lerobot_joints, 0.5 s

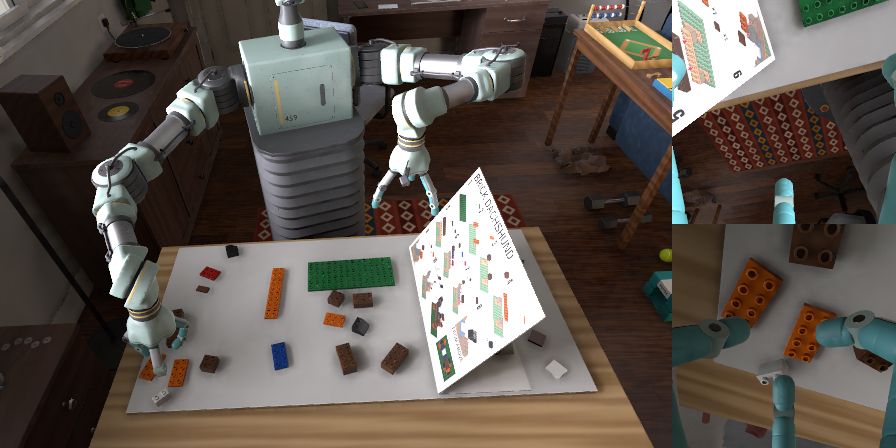R joints 78 48 -84 61 -133 98 101, 598 -457 63, 6 -10 -99, 45 89 -6, 51, tips 0 -35 138, 29 17 135, -29 16 135. L joints 102 42 -95 120 -115 108 -47, 421 175 202, 0 0 -100, 0 -100 0, 142, tips 0 82 147, 71 -41 147, -71 -41 147. Torso joints 353. Base. Camera 1195 -185 906, -71 16 -68, 27 96 -5
{"right_j1.pos": 78.4, "right_j2.pos": 47.9, "right_j3.pos": -83.6, "right_j4.pos": 61.4, "right_j5.pos": -132.6, "right_j6.pos": 98.4, "right_j7.pos": 100.9, "right_grip.pos": 36, "right_thumb_x.pos": 0.0, "right_thumb_y.pos": -34.9, "right_thumb_z.pos": 137.6, "right_index_x.pos": 28.6, "right_index_y.pos": 16.5, "right_index_z.pos": 135.0, "right_middle_x.pos": -28.6, "right_middle_y.pos": 16.5, "right_middle_z.pos": 135.1, "left_j1.pos": 102.4, "left_j2.pos": 42.2, "left_j3.pos": -94.6, "left_j4.pos": 119.7, "left_j5.pos": -114.8, "left_j6.pos": 107.7, "left_j7.pos": -47.3, "left_grip.pos": 100, "left_thumb_x.pos": 0.0, "left_thumb_y.pos": 82.0, "left_thumb_z.pos": 146.6, "left_index_x.pos": 71.1, "left_index_y.pos": -41.0, "left_index_z.pos": 146.5, "left_middle_x.pos": -71.1, "left_middle_y.pos": -41.0, "left_middle_z.pos": 146.5, "t1.pos": 352.6, "forward.pos": 0.0, "left.pos": 0.0, "turn_left.pos": 0.0}

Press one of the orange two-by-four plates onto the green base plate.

{"right_j1.pos": 79.8, "right_j2.pos": 43.3, "right_j3.pos": -87.6, "right_j4.pos": 52.2, "right_j5.pos": -123.0, "right_j6.pos": 97.4, "right_j7.pos": 56.3, "right_grip.pos": 28, "right_thumb_x.pos": 0.0, "right_thumb_y.pos": -27.7, "right_thumb_z.pos": 131.4, "right_index_x.pos": 21.5, "right_index_y.pos": 12.9, "right_index_z.pos": 129.9, "right_middle_x.pos": -21.7, "right_middle_y.pos": 13.0, "right_middle_z.pos": 130.1, "left_j1.pos": 102.3, "left_j2.pos": 42.2, "left_j3.pos": -94.5, "left_j4.pos": 119.8, "left_j5.pos": -114.8, "left_j6.pos": 107.7, "left_j7.pos": -47.2, "left_grip.pos": 100, "left_thumb_x.pos": 0.0, "left_thumb_y.pos": 82.0, "left_thumb_z.pos": 146.6, "left_index_x.pos": 71.1, "left_index_y.pos": -41.0, "left_index_z.pos": 146.5, "left_middle_x.pos": -71.1, "left_middle_y.pos": -41.0, "left_middle_z.pos": 146.5, "t1.pos": 352.6, "forward.pos": 0.0, "left.pos": 0.0, "turn_left.pos": 0.0}
